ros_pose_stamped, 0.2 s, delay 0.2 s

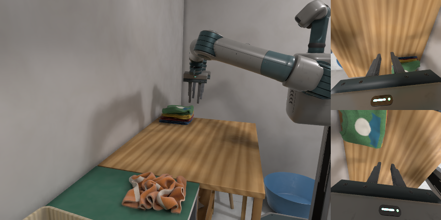R 608 -275 961, 4 20 -98, -99 -9 -6, 36. L 605 -152 962, 5 -20 -98, 99 11 3, 36. Base. Camera 351 1243 1254, 28 -93 -24, -96 -29 1
right_pose: {position: {x: 0.6079, y: -0.2751, z: 0.9609}, orientation: {x: -0.737, y: 0.668, z: 0.052, w: 0.090}}
right_gripper: {position: 0.0364}
left_pose: {position: {x: 0.6046, y: -0.1520, z: 0.9618}, orientation: {x: 0.665, y: 0.739, z: -0.056, w: 0.086}}
left_gripper: {position: 0.0362}
base: {forward: 0.0000, left: 0.0000, turn_left: 0.000}

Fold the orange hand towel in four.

right_pose: {position: {x: 0.6075, y: -0.2746, z: 0.9614}, orientation: {x: -0.737, y: 0.668, z: 0.052, w: 0.089}}
left_pose: {position: {x: 0.6042, y: -0.1516, z: 0.9621}, orientation: {x: 0.665, y: 0.739, z: -0.056, w: 0.087}}
base: {forward: -0.0268, left: 0.1154, turn_left: -0.003}
